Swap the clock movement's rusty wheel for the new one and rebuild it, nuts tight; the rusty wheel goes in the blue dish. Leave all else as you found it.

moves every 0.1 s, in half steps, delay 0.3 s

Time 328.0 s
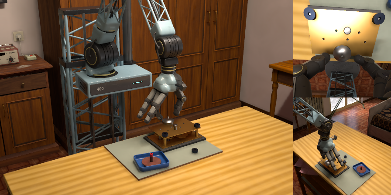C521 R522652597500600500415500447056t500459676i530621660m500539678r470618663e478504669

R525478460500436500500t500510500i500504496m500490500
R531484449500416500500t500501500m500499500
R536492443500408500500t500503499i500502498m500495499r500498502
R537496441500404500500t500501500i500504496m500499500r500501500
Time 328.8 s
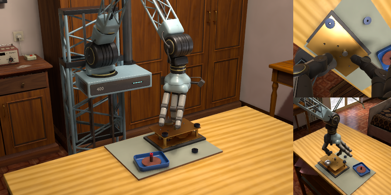C521 R531648583499600500480500402041t500466675i530620661m500531677r470625657e478508659

R537512439498402498500t500501500i500505496m500499500r500501499e494538432
R535522441498402500500t500501500r500502498e494544428
R534548443498406500500r500503497e501556423
R533570451500416498500i500504496r500504496e509562424
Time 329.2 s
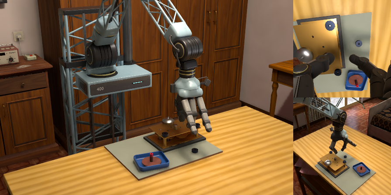C521 R540649570500600500554500416033t500470675i530620661m500526678r470621660e478517643

R522578467500444498500e510554441
R509564483498472498500
R502538498i500504496
Ri500503497
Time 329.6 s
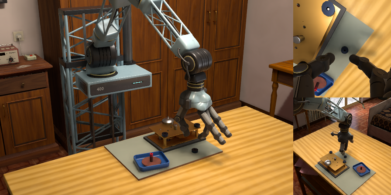C521 R546659560499600501589501455033t500471676i530623659m500527678r470621660e479525631

hold
hold
R500500500
R500512500500506500500i500503497
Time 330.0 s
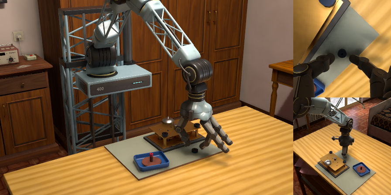C521 R546665559500600500592500461033t500471676i530621660m500527678r470622660e480530626

R500522500500510500500
R502528502
R502526502i500503497
R500516502
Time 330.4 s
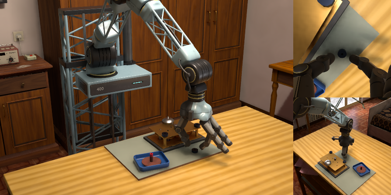C521 R546667559500600500591500459033t500471676i530620661m500527678r470622660e480530626

Ri500503497
Ri500503497
Ri500506494
hold
